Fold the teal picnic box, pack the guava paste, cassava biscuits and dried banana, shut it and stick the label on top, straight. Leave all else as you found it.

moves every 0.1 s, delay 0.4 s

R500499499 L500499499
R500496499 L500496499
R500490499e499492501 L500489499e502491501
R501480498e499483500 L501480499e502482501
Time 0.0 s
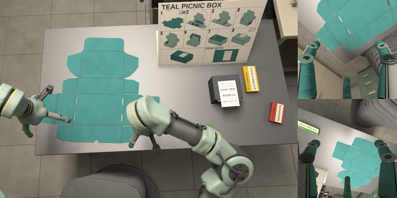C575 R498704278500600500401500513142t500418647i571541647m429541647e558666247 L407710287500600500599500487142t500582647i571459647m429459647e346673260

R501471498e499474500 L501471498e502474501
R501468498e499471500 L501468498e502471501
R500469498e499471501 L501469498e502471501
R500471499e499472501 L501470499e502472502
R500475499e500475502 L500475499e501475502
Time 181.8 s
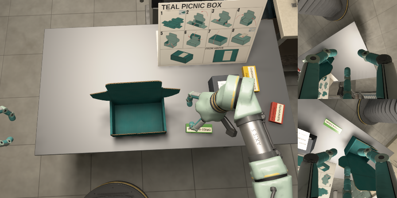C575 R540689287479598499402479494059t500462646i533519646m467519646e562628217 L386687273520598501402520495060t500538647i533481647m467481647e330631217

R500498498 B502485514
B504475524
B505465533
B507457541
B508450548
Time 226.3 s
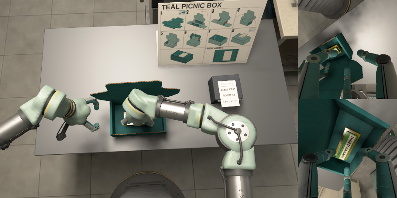C575 R490727292490599503492502400057t500463646i532518646m469518646e562654265 L451716287524597503403524493057t500537646i532482646m469482647e387651237

R509483498500520515500t500502499i497498499m504498499
R511485499498520516500t500506499i493496498m508496498
R514488499497519516500t500500501i499500500m501499500
R516490500496519517500t500503500i496498499m504498499
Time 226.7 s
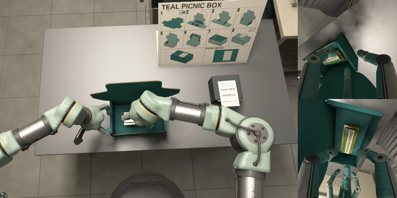C575 R490720292476597509469501405053t500465646i530517646m471517646e572656263 L457730286526597504404526493057t500537646i532482646m469482646e389659239

R518493499496518517500t500499501i502501501m497502501
R520495499495518518500i502501501
R522497499494517518500
R523498500493517518500
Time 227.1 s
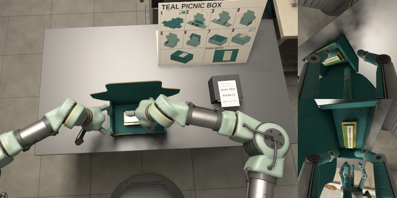C575 R493715292462592514449493414045t500468646i526515645m475515646e584661259 L457730286526596504404526493057t500537646i532482646m468482646e389659239

R524499499493516518500
R524499499493516518500e533522473
R524500499493516518500
R523500500493516518500
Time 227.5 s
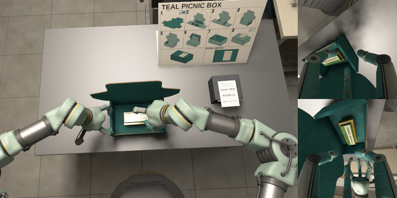C575 R499714292448584518436477426048t500468647i527516646m473516646e596670252 L457730286526596504404526493057t500537646i532482646m468482646e389659239

R523500500493516519500
R522499500492515519500
R522498501492515519500
R520497502491514519500
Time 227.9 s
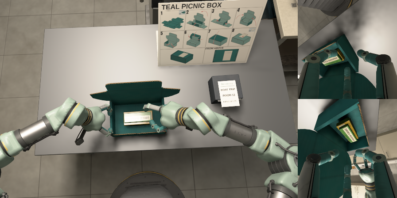C575 R506713292436574522431458441048t500468647i527516646m473516646e606677243 L457730286526596504404526493057t500537646i532482646m468482646e389659239

R519496503491513519500
R518495504490513519500
R517494505489512520500
R516493507489511520500
